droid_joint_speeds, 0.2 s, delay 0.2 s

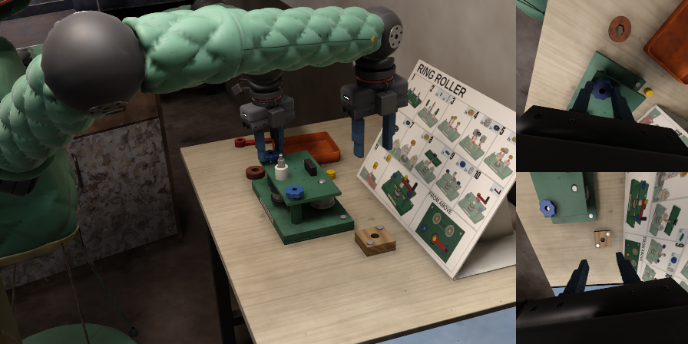R joints -28 126 28 102 120 -79 109, 724 -489 210, -1 1 -100, 99 12 -1, 50. L joints 98 8 -88 103 -82 91 -161, 610 -220 104, 0 0 -100, 97 25 0, 35. Torso joints 457. Camera 254 -1399 700, 23 86 -46, 95 -30 -8

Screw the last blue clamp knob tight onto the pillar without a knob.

[-0.01, 0.00, 0.00, -0.01, 0.00, 0.00, -0.01, 0.54, 0.11, 0.00, -0.12, 0.00, 0.07, -0.12, 1.97, 0.55, -0.003]
